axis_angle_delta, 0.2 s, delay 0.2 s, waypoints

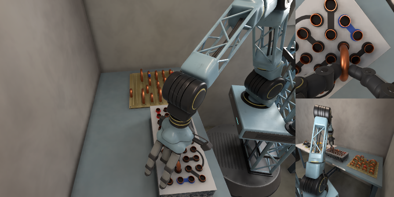R 496 509 146, 4 6 -100, 52 85 7, 8, tips 0 -17 175, 30 95 176, 0 15 177, -30 95 176. Base. Camera 501 828 694, 17 -73 -66, -98 -18 -5

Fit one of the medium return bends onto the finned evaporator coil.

position: 0.0 0.0 -1.1; gripper: 0.0; thumb: 0.0 2.3 -1.1; index: 0.0 0.0 -0.1; middle: 0.0 -3.7 -2.1; ring: 0.0 0.0 -0.1
base: 0.0 0.0 0.0
